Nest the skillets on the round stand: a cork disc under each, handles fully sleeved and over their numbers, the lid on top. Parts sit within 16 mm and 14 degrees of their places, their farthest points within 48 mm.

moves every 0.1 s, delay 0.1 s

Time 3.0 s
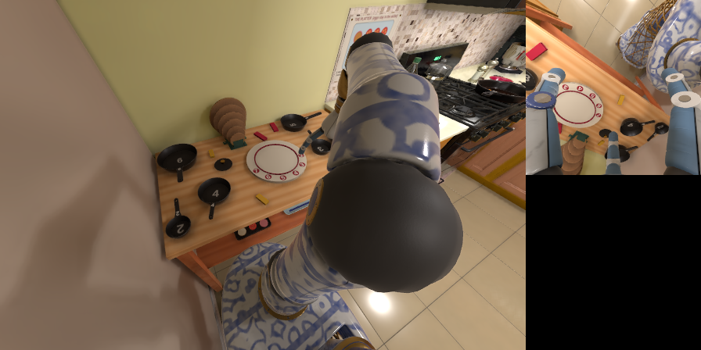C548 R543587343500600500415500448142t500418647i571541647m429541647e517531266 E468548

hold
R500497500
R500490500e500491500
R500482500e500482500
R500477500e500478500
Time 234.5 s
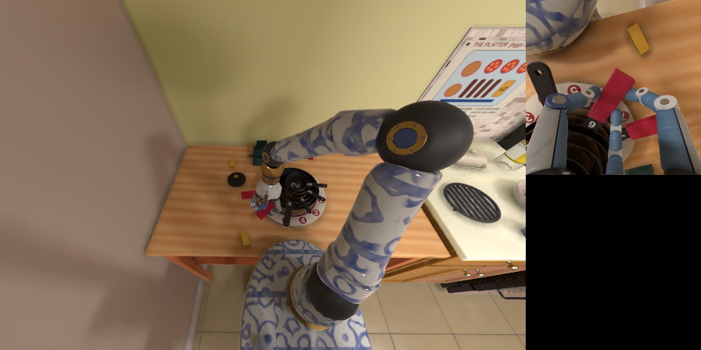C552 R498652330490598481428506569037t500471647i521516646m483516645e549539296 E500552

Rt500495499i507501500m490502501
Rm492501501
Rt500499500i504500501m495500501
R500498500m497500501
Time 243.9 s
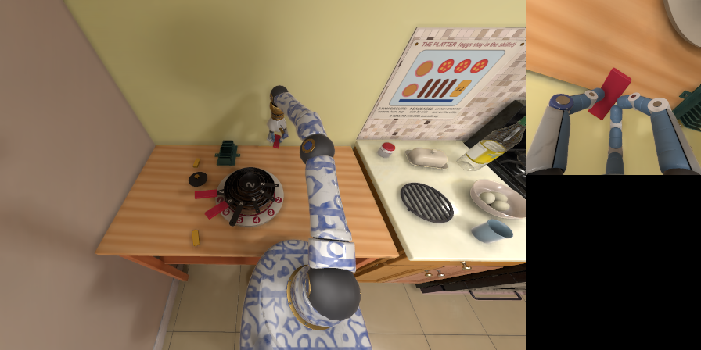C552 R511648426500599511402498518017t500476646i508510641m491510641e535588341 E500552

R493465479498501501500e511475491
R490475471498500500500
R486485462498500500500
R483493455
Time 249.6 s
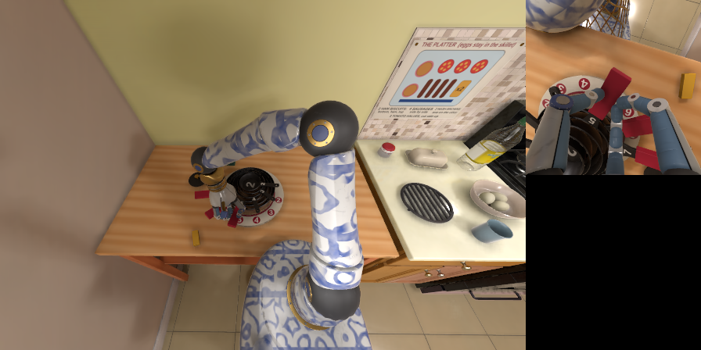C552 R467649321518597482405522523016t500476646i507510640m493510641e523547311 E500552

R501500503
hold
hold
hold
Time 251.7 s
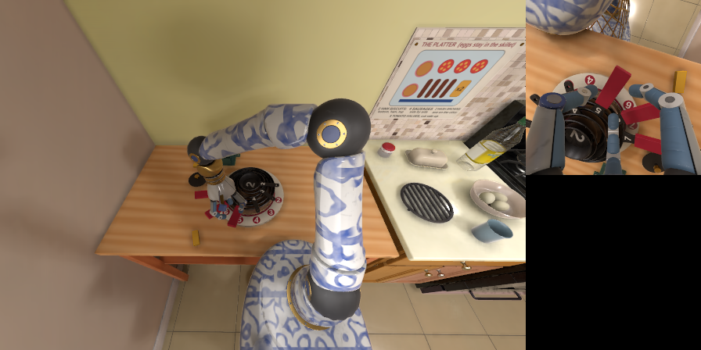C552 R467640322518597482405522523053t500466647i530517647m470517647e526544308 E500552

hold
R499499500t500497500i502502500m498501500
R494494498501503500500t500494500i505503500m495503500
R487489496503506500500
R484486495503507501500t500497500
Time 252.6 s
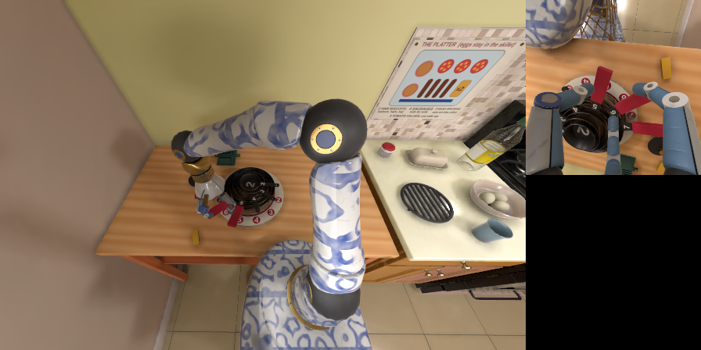C552 R460634320516598485414521546064t500460647i535520647m465520647e522542304 E500552

R501500500506541495500
R500500500507543494500
R500499500507543494500
R500499500507542494500e496497493
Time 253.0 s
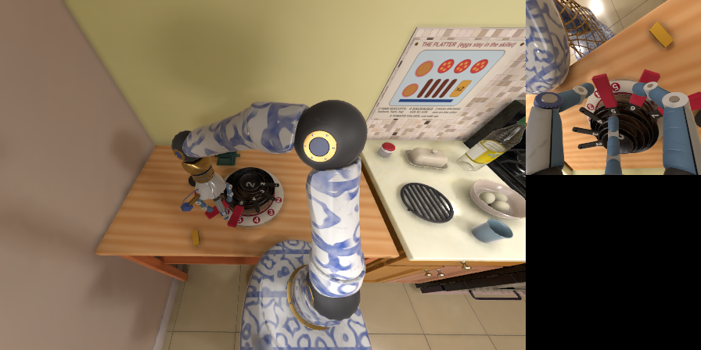C552 R460634320516598485459520589064t500460647i535520647m465520647e519540299 E500552

R500500500507543493500
R500500500507543493500
R500500499507542494500
R501500499506538495500
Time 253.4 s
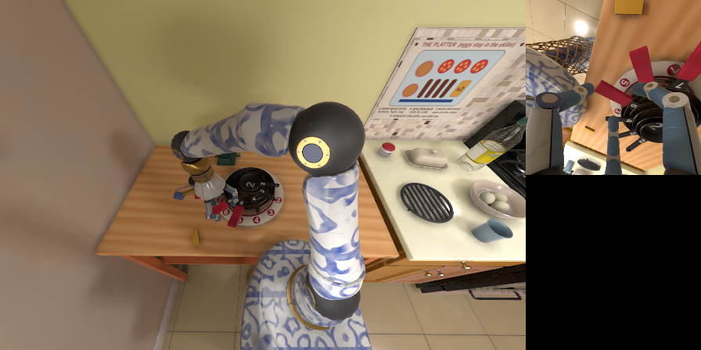C552 R460634320516598485523511597064t500460647i535520647m465520647e517539296 E500552

R499499500505531496500
R490499498504520498500
R480500494504512500500
R468501490504511501500
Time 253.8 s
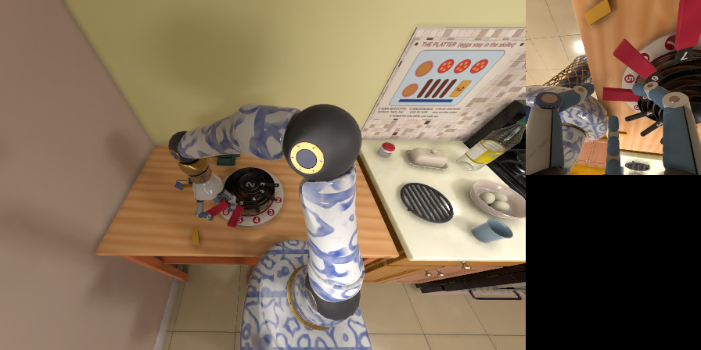C552 R457634319515598486560503580064t500460647i535520647m465520647e514538294 E500552

R458503488505514502500
R459510488506516503500
R466519490506516504500
R475531493506516504500
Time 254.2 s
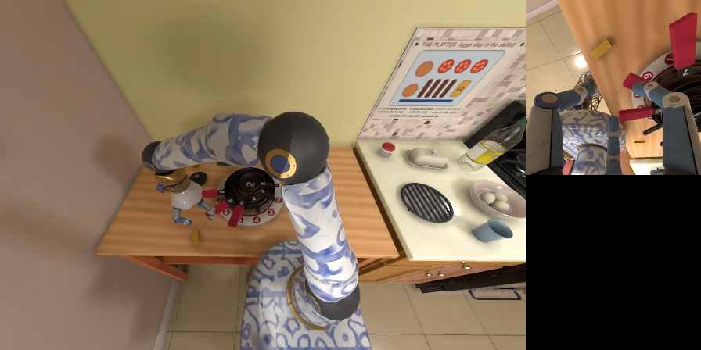C552 R441637315510599491576499566064t500460647i535520647m465520647e506541295 E500552

R482541495505516504500e483511507
R487547495505516504500e483512507
R490547496505515504500
R492540497504512504500
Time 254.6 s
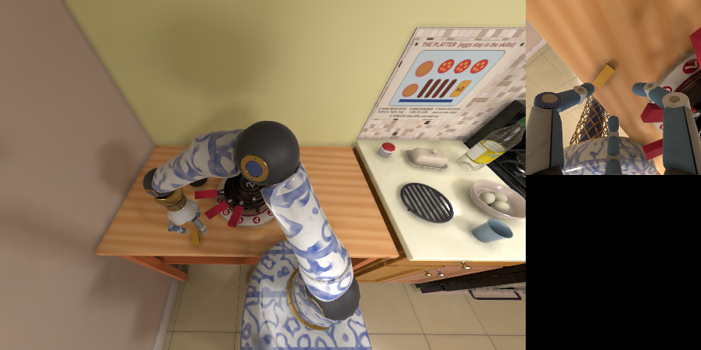C552 R433655312504600497589498545064t500460647i535520647m465520647e498547297 E500552

R494530498503509504500
R497516499501505502500
R499505500500502501500
hold
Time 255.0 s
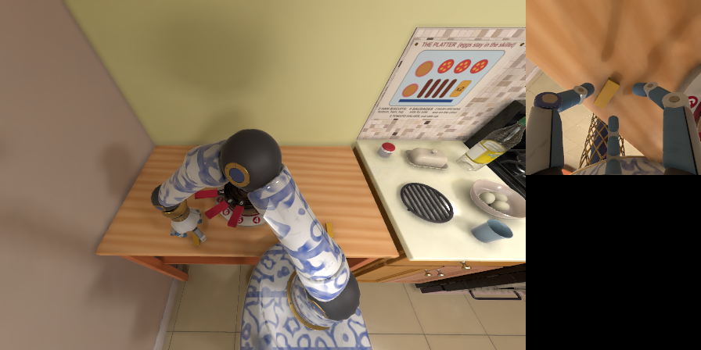C552 R430666312500600499594500534064t500460647i535520647m465520647e491551298 E500552

hold
hold
R501504497501501500500t500506500i495497500m505497500
R502509494t500511500i490494500m510494500
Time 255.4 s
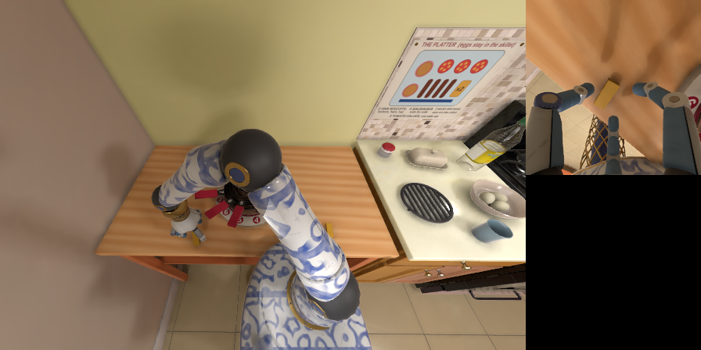C552 R430666312500600500594500534064t500460647i535520647m465520647e491551298 E500552

R502513492500501500500t500512500i490494500m511494500
R501515493500501500500t500512500i489494500m511494500
R501513496t500512500i489494500m511494500
R501510499t500512500i489494500m511493500
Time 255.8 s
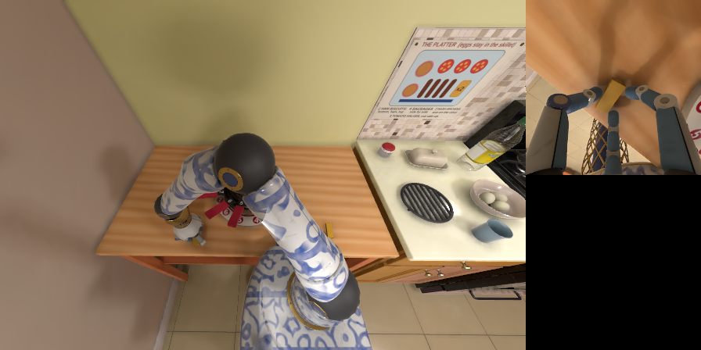C552 R431672309500600500595500532036t500475647i523513647m477513647e489552297 E500552

R501505500t500499500i498498500m511493500
Rt500506497i494495496m507495496
Rt500513493i487491492m512492492
Rt500519491i483489489m516489489
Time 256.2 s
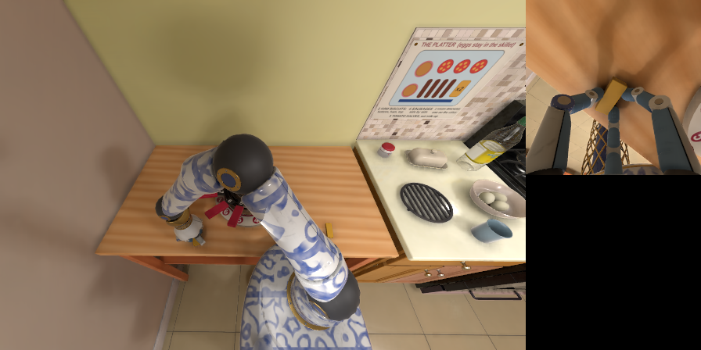C552 R431673309500600500595500532028t500476647i518511646m482511647e488553298 E500552

Rt500516493i485489491
Rt500516493i487488492
Ri488488493m513487492
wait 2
R501497501i489487493
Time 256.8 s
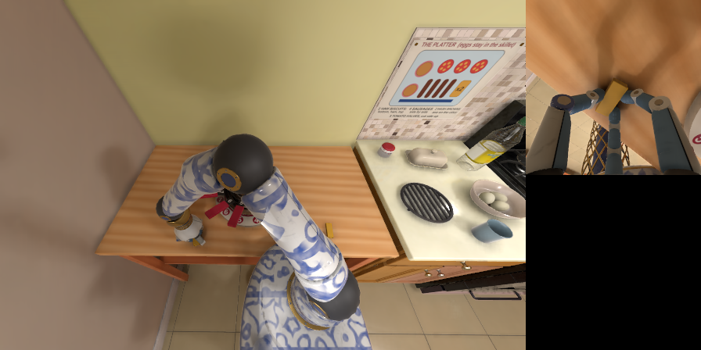C552 R431673308499600500595501532024t500478646i515511645m484511645e488553298 E500552

R502490501
R504478500500497500500m512486492
R509466500499493499500
R515458501498488499500
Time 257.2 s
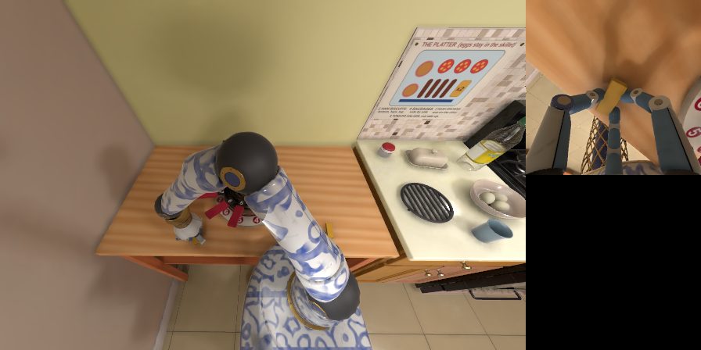C552 R432669308500600500594500534024t500477646i516510645m484511645e491550296 E500552

R520455501496485499500i490487493m511486493e534480496
R524456501496484499500
R527461502496483499500
R532469502496483499500
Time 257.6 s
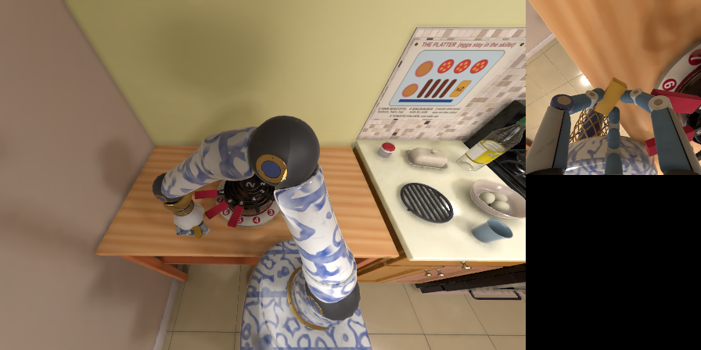C552 R439650309500600496585502552024t500477647i516510645m484510645e505541293 E500552

R538477502495483499500
R544486502495483499500
R548493503495484499500t500518492i491487493m510486492
R552498503495484499500
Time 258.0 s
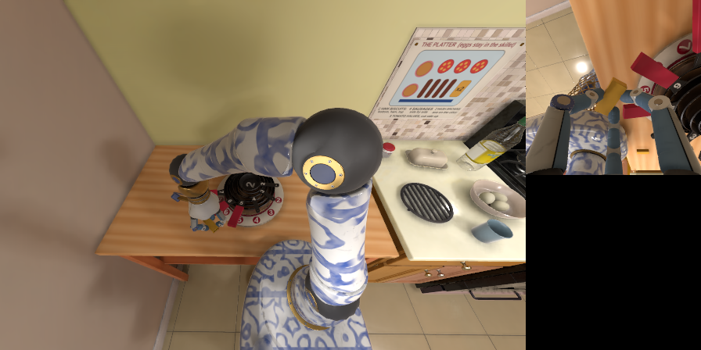C552 R455639310502600491569505572024t500477647i516510645m484510646e517535285 E500552

R552500503496484500500
R543500503496486500500
R533500502497487500500i492487494m509485493
R518501502498481501500
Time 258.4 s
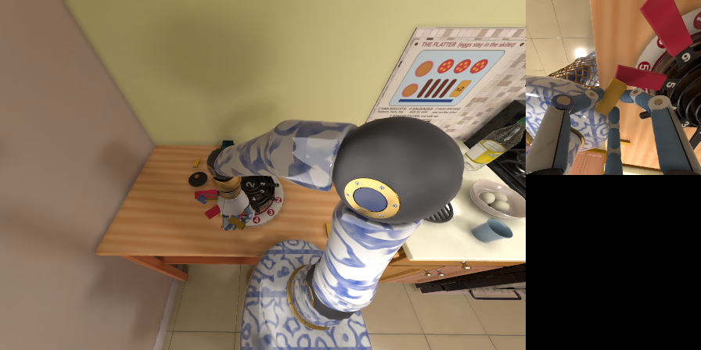C552 R476639311504599486551511585024t500477647i516510645m484510645e525531276 E500552

R506500500498473503500
R501500500498465505500
R500500500497458506500
R500500500497455506500i493487494m508486493
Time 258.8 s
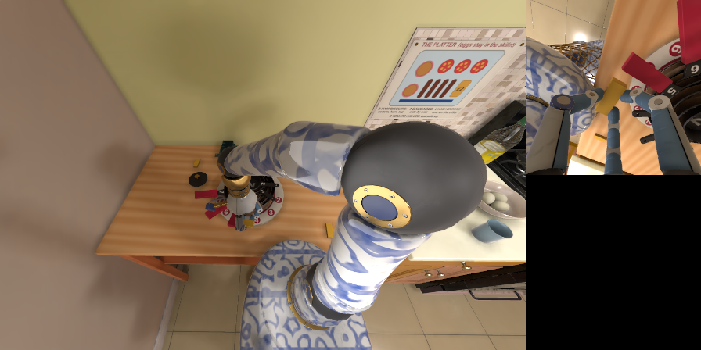C552 R481639311505599485514515598025t500476647i516510645m484510645e526531273 E500552

R500500500497455507500
R500500500498455507500
R500500500498455507500
R500500500497455507500i494487495
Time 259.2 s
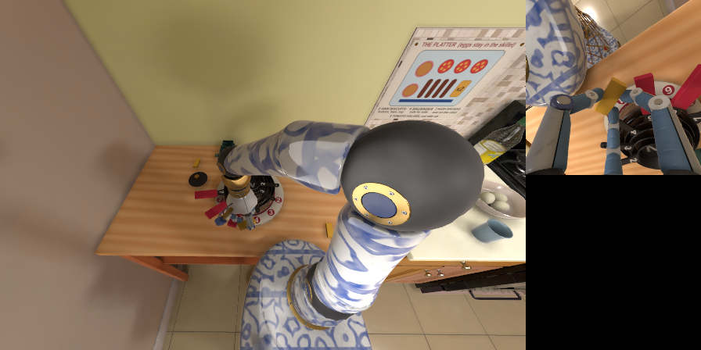C552 R481639311505599484448516584025t500476647i516509645m484510645e526531274 E500552

R500499500497456507500
R500499500498455507500
R500500500498456507500
R500500500498461506500
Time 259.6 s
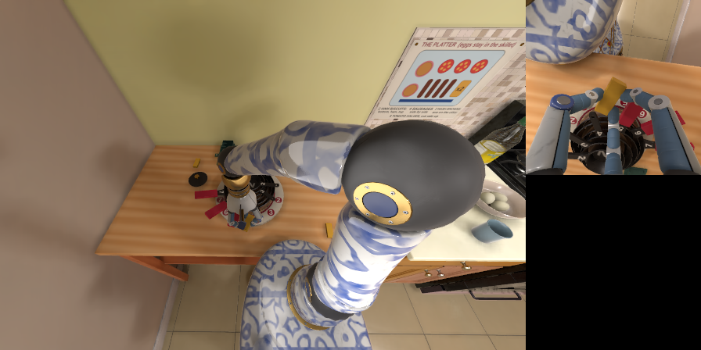C552 R481639311505599484405510531025t500476647i517509645m484510645e527531274 E500552

R502501500498468505500
R511505501498478503500
R521510501498486501500
R528513501497489501500
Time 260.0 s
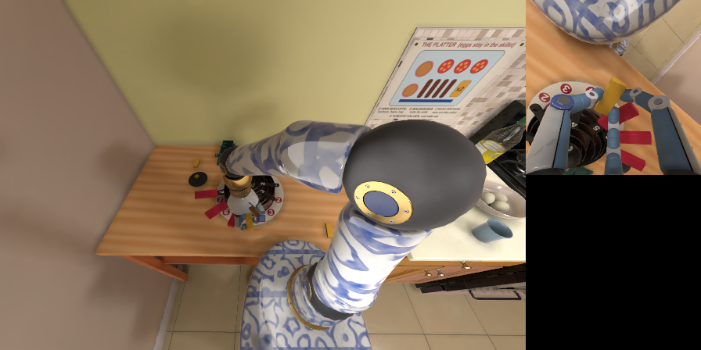C552 R483640311505599484401502483025t500476647i517509645m484510645e527531275 E500552

R528513502497491501500t500520491m507486494
R517509501498494500500
R506503501
R501500500
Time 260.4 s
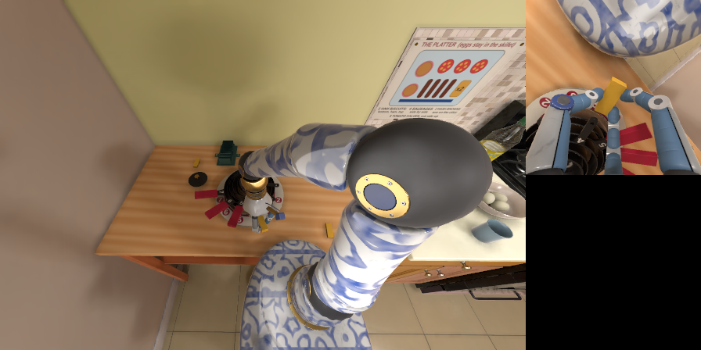C552 R493645311506598480405500470025t500476647i517509645m484510645e528531275 E500552

R501500500
hold
hold
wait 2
R498500503501500500500
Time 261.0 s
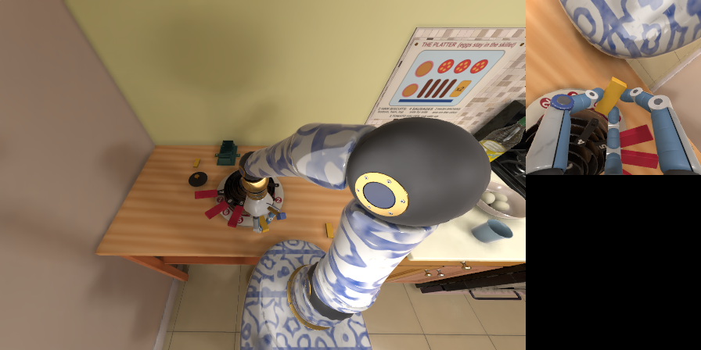C552 R494645312507598481405500470025t500476647i517509645m484510645e528531275 E500552

R496501507502501499500
R495502510502502497500
R495502512502502497500e502504518
R495502512
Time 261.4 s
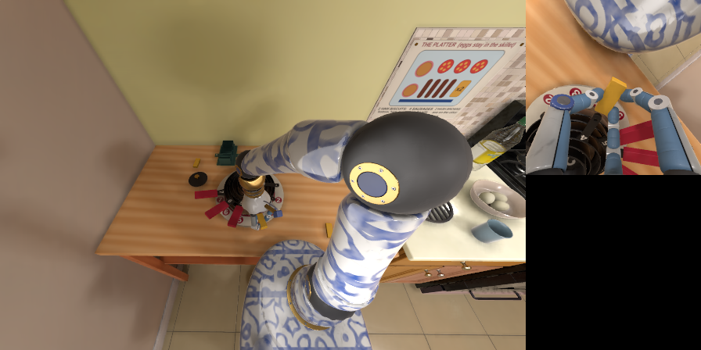C552 R492646315509598483404504472025t500476647i517509645m484510645e528531278 E500552

R496502512
R497502509
R498501507
R499500504
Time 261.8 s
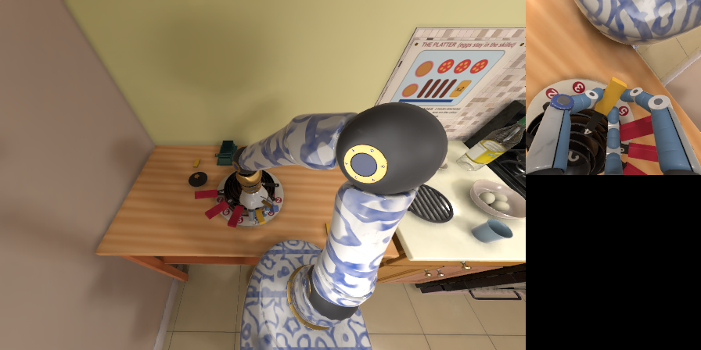C552 R490647319509598483404504472025t500476647i517509645m484510645e529533285 E500552

hold
hold
hold
R498501506
R496502513
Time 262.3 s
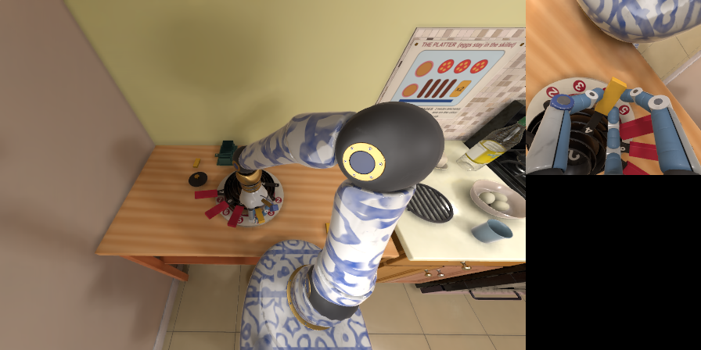C552 R490647320509598483404504472025t500476647i517509645m484510646e529533286 E500552

R494504520
R493504524
R494503519
R496501511501500500500
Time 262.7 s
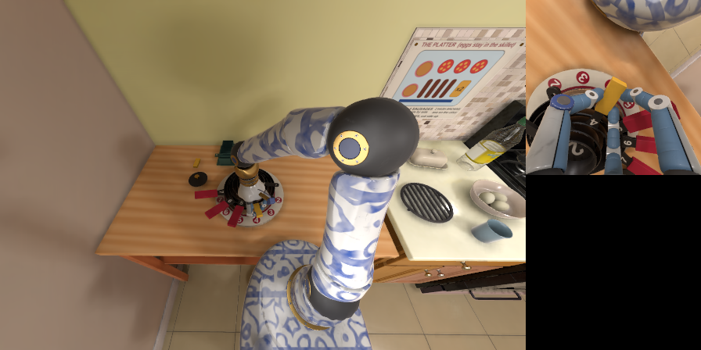C552 R488648328510598483404504472025t500476647i517509646m484510646e529536294 E500552

hold
R500499502
R500500503
hold
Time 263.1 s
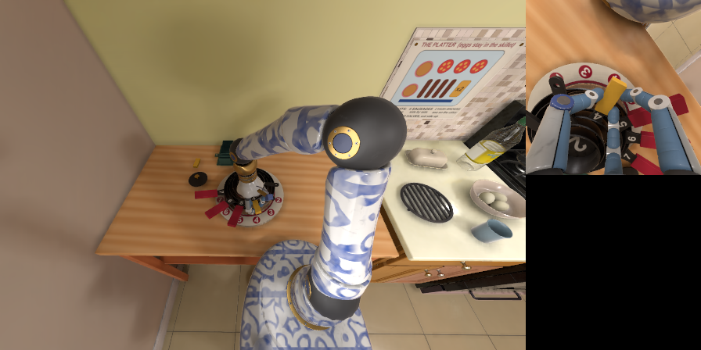C552 R487649330510598483404505472025t500476647i517509646m484510646e529537297 E500552

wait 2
Rt500511496i496494498m504494498
Rt500501500i499500500m501500500
Rt500499500i501500500m499500500
Rt500498500i501500500m498500500
Rt500498499i502500499m497500499
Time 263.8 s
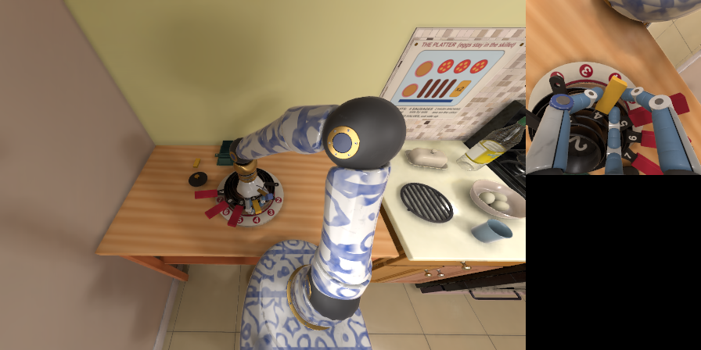C552 R487649331510598484404505472029t500474647i519511646m484511646e529537297 E500552

Rt500498499i502501499m497501499
R500499500t500496499i506503499m492503500
Rt500497500i506504501
Rt500499500i504503501m495502501
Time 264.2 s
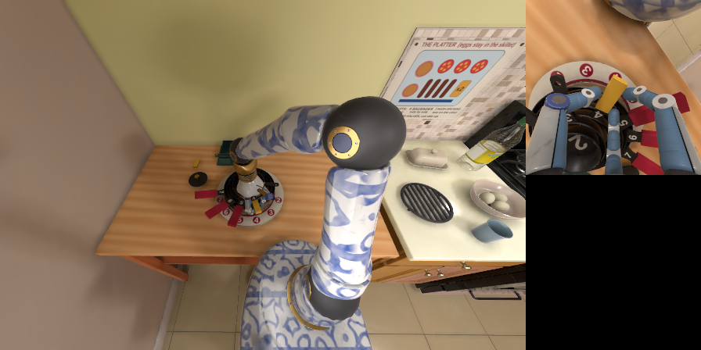C552 R487649331510598484404505472037t500471646i522512645m479513645e529537297 E500552

Rm498501501
R500496500t500501500
R500489499
R501483499
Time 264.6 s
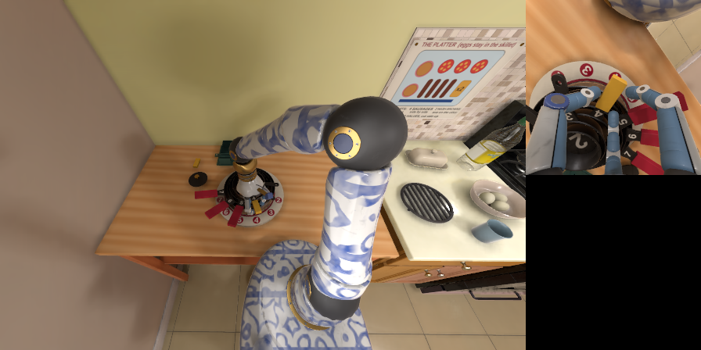C552 R487647331510598484404505472042t500471646i525514646m475514646e529537296 E500552

R500480500
R500483500
hold
R500498500
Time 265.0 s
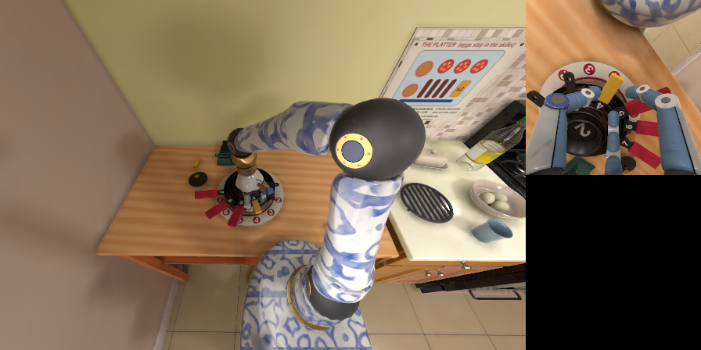C552 R487640331509598484404505472042t500471646i525514646m475514646e529535291 E500552

hold
hold
B500502500
B500506500
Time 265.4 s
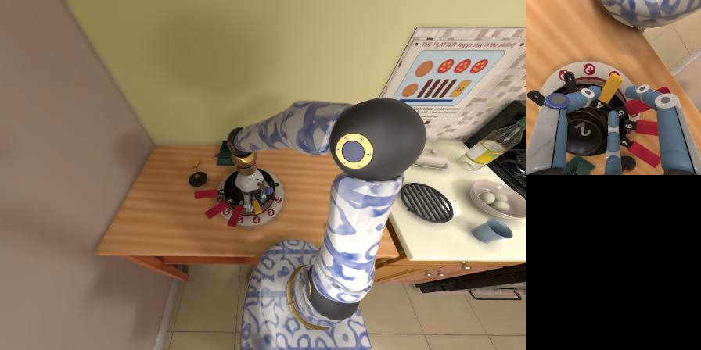C552 R487640331510598484404505472042t500471646i525514646m475514646e529535291 E500552

B500512500
B500519500
B500526500
B500532500
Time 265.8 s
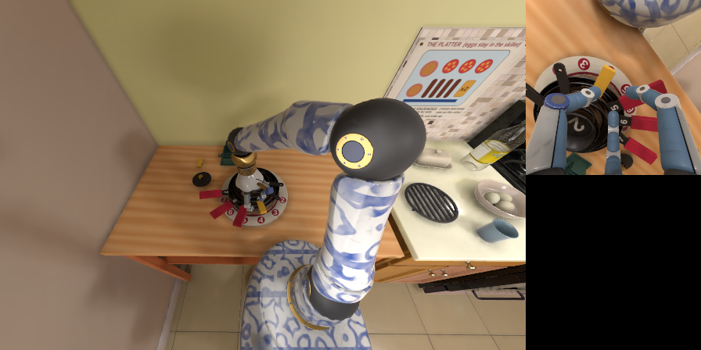C552 R487640331509598484404505472042t500471646i525514646m475514646e530535291 E500552

B500537500
B500540501
B500544501
R500500500 B500547500
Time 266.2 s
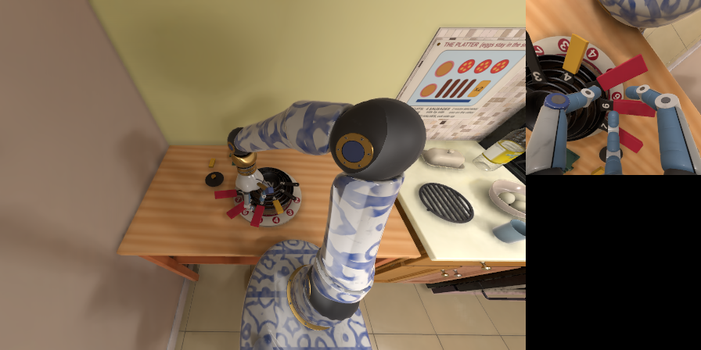C552 R487640331509598484404505472042t500471646i525514646m475514646e531535291 E500552

B500549500
B501550500
B501551500
B500550500
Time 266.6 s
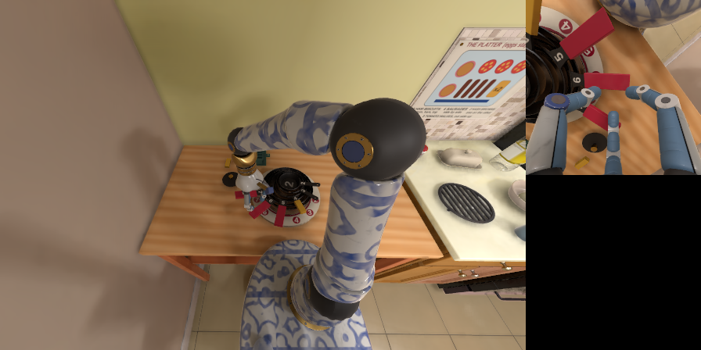C552 R487640331509598484404505472042t500471646i525514646m475514646e532535291 E500552

B500548501
B500546501
B500542500
B500538500
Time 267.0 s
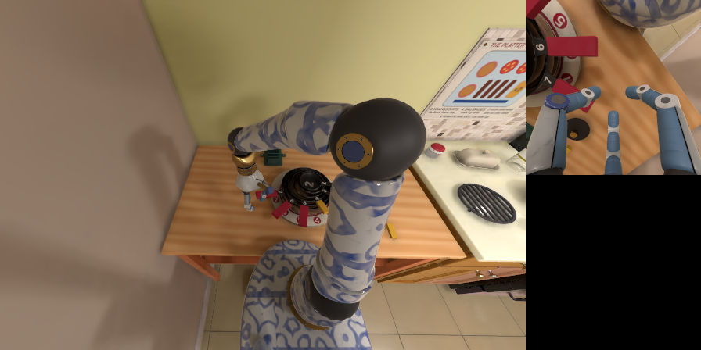C552 R487640331510598484404505472042t500471646i525514646m475514646e532535291 E500552

B500533500
B500528500
B500522500
B500516500
